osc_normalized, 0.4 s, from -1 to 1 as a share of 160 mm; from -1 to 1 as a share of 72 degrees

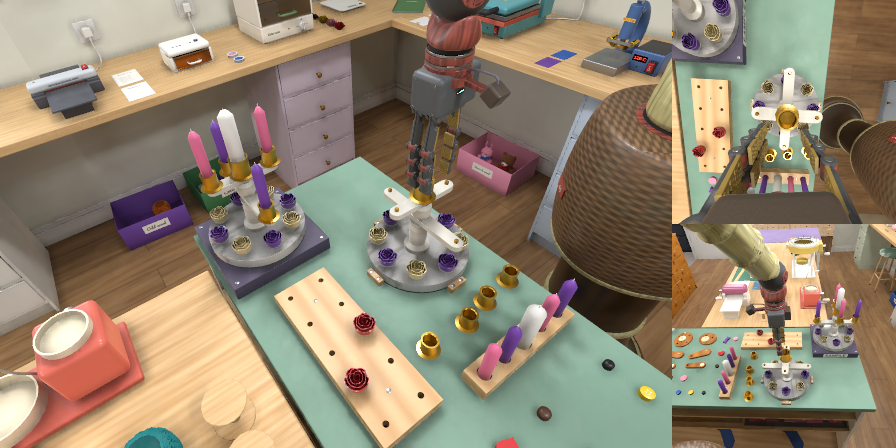R 486 265 234, 1 0 -100, -55 -84 0, 54. Camera 468 812 639, 25 -67 -70, -96 -28 -7

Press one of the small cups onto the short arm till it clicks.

[-0.170, 0.403, -0.095, 0.006, 0.000, 0.214, 0.19]
